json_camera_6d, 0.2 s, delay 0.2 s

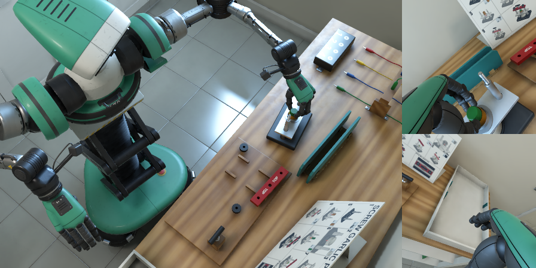R -301 227 1095, 2 50 86, 65 65 -39, 96, tips 15 -12 123, 21 106 124, 4 106 125, -13 107 122, -28 104 102. L 322 -79 1464, 1 58 81, -65 -61 44, 19, tips 15 -25 124, 24 -60 126, 6 -59 125, -10 -43 56, -22 -42 51. Base. Camera 2223, -2 -50 -86
{"right": {"position": [-0.301, 0.227, 1.095], "rotation": [0.759, -0.568, 0.317, 0.651, 0.651, -0.392], "gripper": 0.096, "thumb": [0.015, -0.012, 0.123], "index": [0.021, 0.106, 0.124], "middle": [0.004, 0.106, 0.125], "ring": [-0.013, 0.107, 0.122], "little": [-0.028, 0.104, 0.102]}, "left": {"position": [0.322, -0.079, 1.464], "rotation": [-0.758, 0.535, -0.373, -0.652, -0.614, 0.445], "gripper": 0.019, "thumb": [0.015, -0.025, 0.124], "index": [0.024, -0.060, 0.126], "middle": [0.006, -0.059, 0.125], "ring": [-0.010, -0.043, 0.056], "little": [-0.022, -0.042, 0.051]}, "base": [0.000, 0.000, 0.000]}

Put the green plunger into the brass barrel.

{"right": {"position": [-0.301, 0.227, 1.095], "rotation": [0.759, -0.568, 0.318, 0.651, 0.651, -0.392], "gripper": 0.096, "thumb": [0.015, -0.012, 0.123], "index": [0.021, 0.106, 0.124], "middle": [0.004, 0.106, 0.125], "ring": [-0.013, 0.107, 0.122], "little": [-0.028, 0.104, 0.102]}, "left": {"position": [0.322, -0.078, 1.465], "rotation": [-0.758, 0.535, -0.373, -0.652, -0.615, 0.444], "gripper": 0.025, "thumb": [0.015, -0.023, 0.125], "index": [0.024, -0.064, 0.126], "middle": [0.006, -0.062, 0.125], "ring": [-0.010, -0.043, 0.056], "little": [-0.021, -0.042, 0.051]}, "base": [0.000, 0.000, 0.000]}
